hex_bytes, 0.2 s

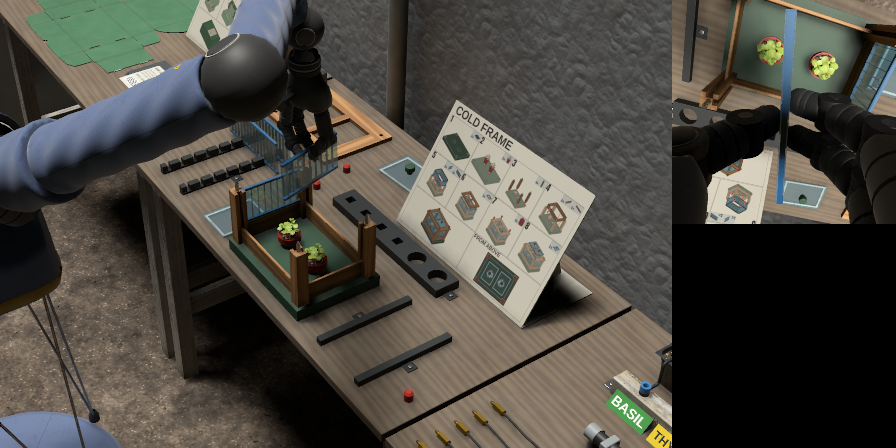R -58 1147 1727, 2 100 3, -72 -1 70, 1, tips 0 -12 176, 15 11 178, -15 11 178. Base. Camera 2237, 0 61 79, 100 1 0

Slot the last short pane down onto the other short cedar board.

8B65998257F1838967FFF800800800800800800800800800800800800
